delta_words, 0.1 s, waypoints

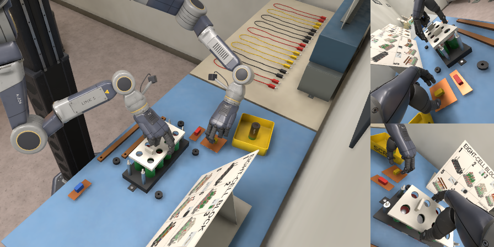R -50 786 644, -1 100 0, 82 0 -57, 89, tips 15 -4 124, 24 99 125, 6 100 125, -10 42 56, -22 42 51. L 154 837 733, 0 100 -1, 56 1 83, 42, tips 15 -18 124, 24 -75 126, 6 -76 125, -10 -40 66, -21 -40 59. Base. Camera 889, 4 73 68, 100 -5 0

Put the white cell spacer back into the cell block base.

R down 1 tipaway 0 close 15t501525501i499487502m500489500r500499501l501500500 L left 1 ccw 1 open 1t500500500i500500500m500499501r500500500l500500500 B500499500
